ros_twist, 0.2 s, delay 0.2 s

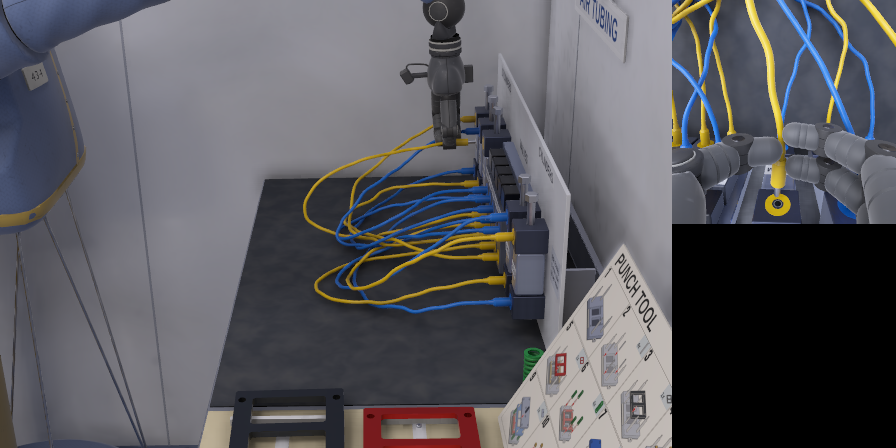R 894 70 167, 5 0 -100, 0 100 0, 1, tips 0 -13 159, 15 8 160, -15 12 160. Base. Camera 773 -1792 821, -5 91 -40, 100 4 -3

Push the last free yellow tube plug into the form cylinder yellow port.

twist: {linear: {x: 0.024, y: 0.000, z: -0.001}, angular: {x: 0.01, y: 0.03, z: 0.06}}
gripper: {position: 0.001}
thumb: {thumb_x: 0.000, thumb_y: 0.000, thumb_z: 0.000}
index: {index_x: 0.000, index_y: 0.000, index_z: 0.000}
middle: {middle_x: 0.000, middle_y: 0.000, middle_z: 0.000}
cmd_vel: {linear: {x: 0.000, y: 0.000}, angular: {z: 0.00}}
